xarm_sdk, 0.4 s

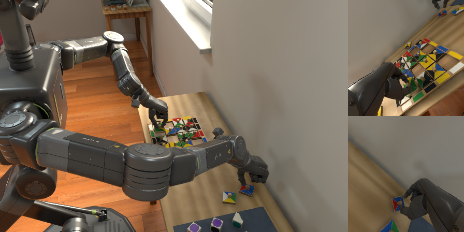R 653 -236 51, 0 0 -100, 99 13 0, 12, tips 15 28 124, 15 65 125, 7 44 74, -10 40 66, -22 39 59. L 417 124 58, 0 0 -100, -100 9 0, 1, tips 15 -37 124, 16 -59 126, 7 -45 64, -10 -42 58, -22 -40 53. Base. Camera 275 -806 781, 17 79 -58, 97 -22 -1
right.set_servo_cartesian([653.3, -236.3, 51.0, -179.8, -0.1, 97.6])
right.set_gripper_position(102)
right.move_thumb(14.9, 28.1, 124.2)
right.move_index(15.4, 65.4, 125.5)
right.move_middle(6.7, 43.8, 74.1)
right.move_ring(-9.7, 40.2, 65.6)
right.move_little(-21.7, 39.3, 59.4)
left.set_servo_cartesian([417.3, 124.2, 57.7, 180.0, -0.1, -95.2])
left.set_gripper_position(5)
left.move_thumb(14.9, -36.7, 124.3)
left.move_index(15.5, -59.5, 125.8)
left.move_middle(6.9, -45.1, 64.2)
left.move_ring(-10.2, -41.5, 58.0)
left.move_little(-21.6, -40.3, 52.9)
base.move(0.0, 0.0, 0.0)

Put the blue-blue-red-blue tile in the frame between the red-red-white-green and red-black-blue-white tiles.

right.set_servo_cartesian([653.7, -236.1, 28.5, -179.8, -0.2, 97.6])
right.set_gripper_position(41)
right.move_thumb(14.9, 32.1, 124.2)
right.move_index(15.4, 60.4, 125.5)
right.move_middle(6.6, 43.3, 73.6)
right.move_ring(-9.9, 40.1, 65.0)
right.move_little(-21.3, 39.1, 59.2)
left.set_servo_cartesian([416.3, 124.3, 38.9, 179.9, -0.1, -95.2])
left.set_gripper_position(4)
left.move_thumb(16.1, -41.6, 123.3)
left.move_index(16.6, -53.4, 123.8)
left.move_middle(6.9, -45.0, 64.1)
left.move_ring(-10.2, -42.5, 57.0)
left.move_little(-21.6, -41.3, 51.9)
base.move(0.1, 0.0, 0.0)
